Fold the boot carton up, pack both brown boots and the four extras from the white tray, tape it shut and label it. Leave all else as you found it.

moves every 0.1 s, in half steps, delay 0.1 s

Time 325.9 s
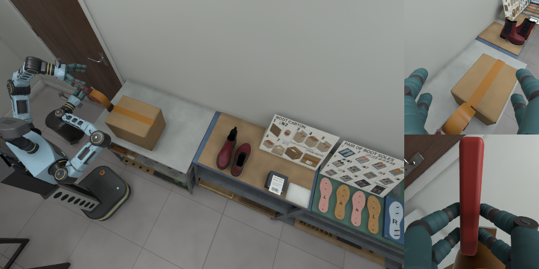C563 R303779470540500592554419477015t520484631i519515630m481513628r481482631e345784380 L329730453580557517521500402111t519564631i519437631m481437631r481563631e227747448

R492500499495500490500i498459469m498461469r498545466
R482504502492500483500i498459469m498461470r498545466e487486507
R475512507489500475500i498459469m498461470r498545466e477480513
R461528512486500465500t500531483i498459469m498461470r498545466e468482520 L500500496
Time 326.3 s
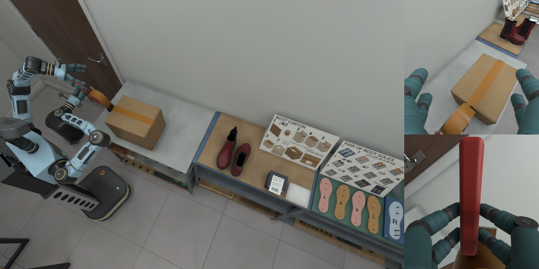C563 R300780471540501592548414480015t520484631i519515630m481513628r481482631e343782381 L329730453580557517521500402111t519564631i519437631m481437631r481563631e226747448

R454546517481500456500i498459469m498461470r498545466e459486527 L500502496
R450568518478500446500i498459469m498461470r498545466e453492531 L506512497500500502500
R453586515476500442500i498459469m498461470r498545465e451496531 L516524496499500506500
R465600512473500439500i498459469m498461470r498545465e455504529 L530546497497500510500
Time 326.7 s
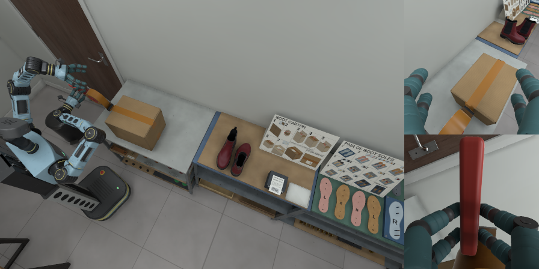C563 R292791475540500592522403490015t520484631i519515630m481513628r481482631e336781386 L330732453580558517521500402111t519564631i519437631m481437631r481563631e227748449

R479608506473500439500i498459469m498461470r498545465e460506524 L544566495496500517500
R490612501473500439500i498459469m498461470r498545465e468508520 L556586498496500519500
R498614496473500439500i498459469m498461470r498545465e468512520 L562596497496500523500
R501610494473500441500i498459469m498461470r498545465e466516520 L564606495496500523500
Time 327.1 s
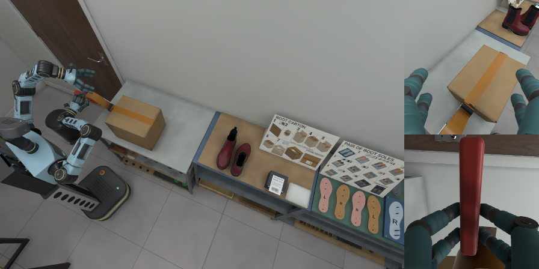C563 R290810476540499592486401505015t520484631i519515630m481513628r481482631e329782390 L339746453573567515521500402111t519564631i519437631m481437631r481563631e235750448

R502602496476500444500i498459469m498461471r498545465e470526519 L564610493496500521500
R502584496479500454500i498459469m498461471r498545465e485536514 L561618489498500516500
R502566496482500464500i498459469m498461471r498545465e497548510 L561626487498500514500
R500542496487500475500i498459469m498461471r498545465e503540506 L557638484
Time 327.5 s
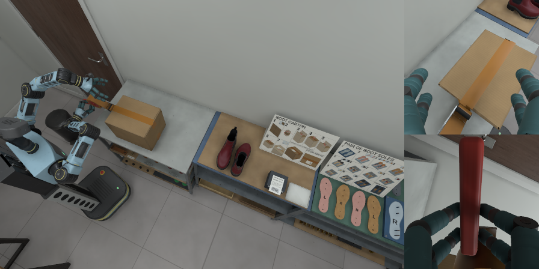C563 R290826476540499592458411517015t520484631i519515630m481513628r481482631e325788393 L350766452565575514521500402111t519564631i519437631m481437631r481563631e245756448

R500522496i498459469m498461471r498545465e508530501 L554646478
Ri498459470m498461471r498545465 L546644477
R500500496i498459470m498461471r498545465 L538632478500502500500e524540514
R502498496i498459470m498461471r498545465 L526612483e519534510
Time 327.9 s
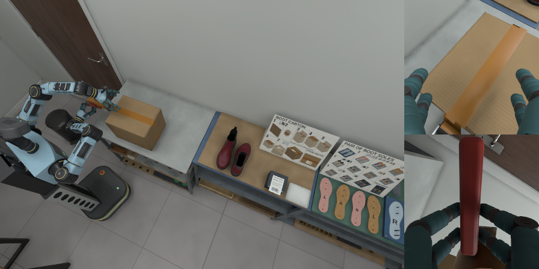C563 R290830476540499592454414520015t520484631i519515630m481513629r481482631e326792393 L359791449563576513521500402111t519564631i519437631m481437631r481563631e249764450

R506498495i498459470m498461471r498545465 L517592488e515528508
R509504493t499531483i498459470m498461471r498545465 L509570493
R513510491i498459469m498461471r499545464 L504550496
R517518490i498459469m498461471r499545464 L500532496
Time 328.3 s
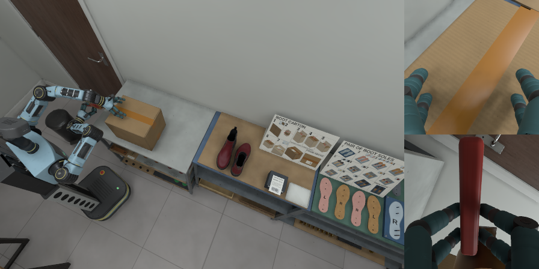C563 R291831475540500592454413520015t519484631i519515630m481513629r481483631e327792393 L361805448563576513520500402111t519564631i519437631m481437631r481563631e251767452

R519522490i498459469m498461471r499545464 L498518496
R517524490i498459469m498461471r499545464
R515524490i498459470m499461471r499545464
R513526493i498459470m499460470r499544465
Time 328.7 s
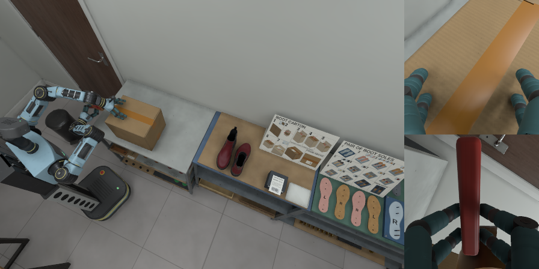C563 R294835474540499592453414520015t519484631i519514630m481515629r481484630e329794392 L361806448564576513520500402111t519564631i519437631m481437631r481564631e251768452

R511528495t501531483i498460470m499459469r499544466
R510534495i498460470m499458469r499543466e506538499
R508540497i498460470m499458469r499543466e510558495
R506544497i498460470m499458469r499543466e515566490 Lm500500501r500499501
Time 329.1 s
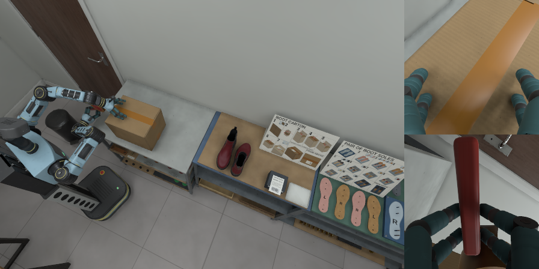C563 R294841474540499592452415520015t519484631i519514630m481516629r481485630e330800392 L361806448564576513520500402111t519564631i519437631m481437631r481564631e251768452

R506544497i498460470m499458469r499543466
R496536500i498460470m499458469r499543466e498548496
R485522506i498459470m499458469r499543466e488546499
R469502511i498459470m499458469r499543466e478536504 L498494500r500499500
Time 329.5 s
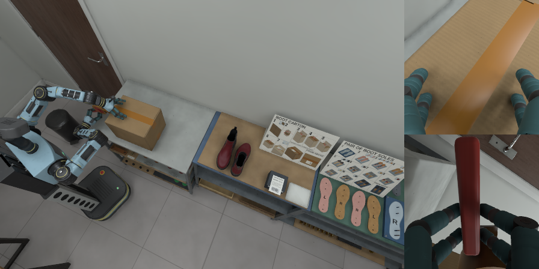C563 R293848474540500592452414520015t519484631i519515630m481515629r481484630e329809392 L361806448563576513520500402111t519564631i519437631m481437631r481563631e251768452

R456482517i499459469m499459469r499544465e473528507 L492478503
R450466518i499459470m499460470r499544465e475518507 L481444506m500501500r500499500
R449452516i499459470m499460470r499544465e479510506 L467406510
R461444510i499459470m499460470r499544465e483496508 L455374513r500501500
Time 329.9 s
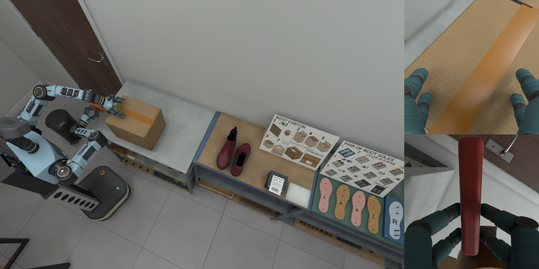C563 R286844478540500592454414520015t519484631i519515630m481514629r481484630e325813393 L359799449563577513520500402111t519564631i519437631m481437632r481562631e248765453

R473440507i499459469m499460470r499544465e491482507 L449354516
R484434504502500500500i499459469m499460470r499544465e497474506 L443346516500500498500
R488426501502500504500i499459470m499460470r499544465e504470504 L437346517502500496500
R492410501505500511500i499459470m499460470r499544465e512464501 L427350514503500490500
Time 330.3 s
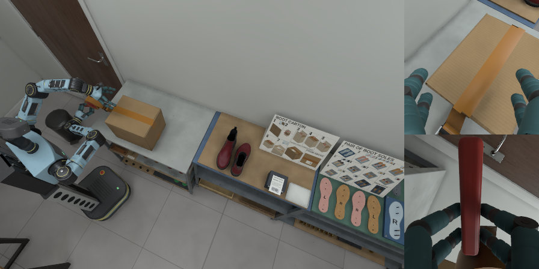C563 R282833479540500592455413520015t519484631i519515630m481514629r481484630e324810394 L349773453564576513520500402111t519564631i519437631m481438632r481563631e242758451

R494396501508500517500t500531482i499459469m499460470r499544464e516464498 L417352511504500485500
R496380498513500525500i499459469m499460470r499544464e514462498 L406356508504500479500
R498372496513500529500i499459469m499460470r499544464e516464496 L400362507505500475500
R500374496515500529500i499459470m499460471r499544465e514464497 L404376506505498475500
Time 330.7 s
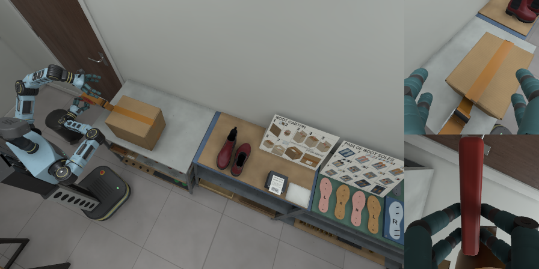C563 R281814479540500592468406514015t519484631i519515630m481515629r481484630e326803394 L334748455572568515520500402111t519564631i519437631m481438632r481563631e230751452

R500386496513500527500i499459470m499460471r499544465e510470497 L412390506506498477500
R502410498510500521500i499458470m499460471r499544465e504478500 L434414503504500483500
R502434498507500513500i499458470m499460471r499544465e502486500 L454438501503500488500
R502464496505500506500i499458469m499460470r499544464e500492498 L476464499
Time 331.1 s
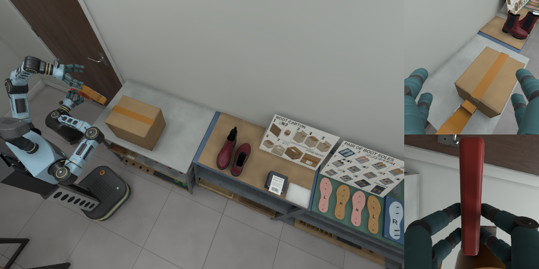C563 R281797479540501592482402508015t519484630i519515630m481515629r481484630e327799393 L322732457579558517521500402111t519564631i519437631m481438632r481563631e220748452

R502482496e500496500
Re500498500 L497494494
L499498494
R500498496
hold
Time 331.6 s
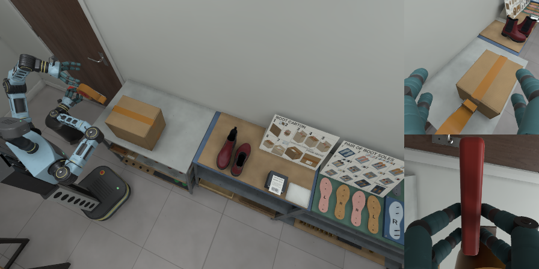C563 R282795479540500592484402507015t519484630i519515630m481515629r481484630e327799393 L320730457580557517521500402111t519564631i519437631m481438632r481563631e219748452

hold
hold
L504500496
hold
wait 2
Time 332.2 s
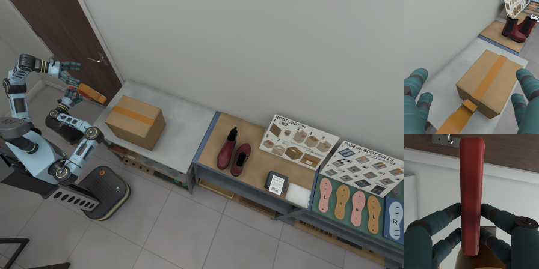C563 R282795479540500592484402507015t519484630i519515630m481515629r481484630e327799393 L321730457580558517521500402111t519564631i519437631m481438632r481563631e219748452

hold
R500494496 L500496496
R500484496e500484500 L500484496e500488500
R500466496e502466500 L499468494e500470502
R500448496i499458469m499460471r499544464e502450500 L499450494e500454500
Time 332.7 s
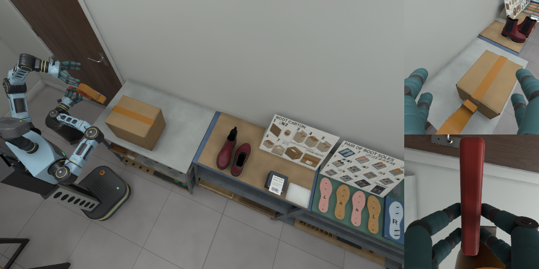C563 R282793479540500592484402507015t519484630i519515630m481514629r481484630e327797393 L321728457580558517521500402111t519564631i519437631m481438632r481563631e219746452

R500436496e500442500 L499438494e506446497
R500434496e500442500 L499434494e508444495
R500438496e502444500 L500438496e506446497
R500444496e502446500 L500446496e500448502
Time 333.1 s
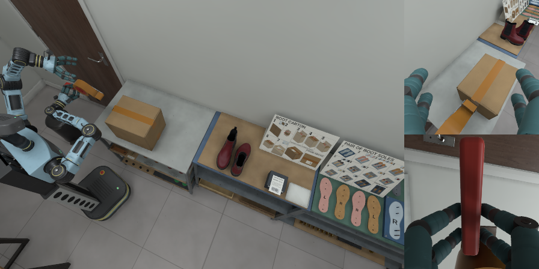C563 R281783479540500592484402507015t519484630i519515630m481515629r481484630e327787393 L320717457580558517521500402111t519564631i519437631m481438632r481563631e220736451

R500456496e502450500 L500458496e495452509
R500472496e502466500 L500474496e495468509
Re502484500 Le496486504
hold
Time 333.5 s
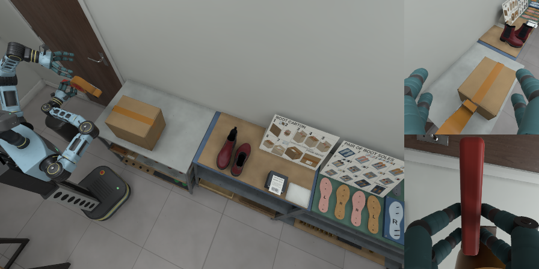C563 R281777479540500592483402507015t519484630i519515630m481515629r481484630e327781394 L320712457580557517521500402111t519564631i519437631m481438632r481563631e219730452

hold
hold
hold
R511492487498500502500
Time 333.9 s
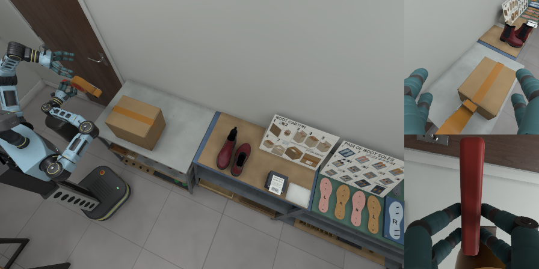C563 R282777479540500592484402507015t519484630i519515630m481515629r481484630e327781393 L321712457580558517521500402111t519564631i519437631m481438632r481563631e219730452

R525488475497502506500
R550480456493504513500e548496475
R572472438490506519500e565500467
R594464419487508526500e579500453
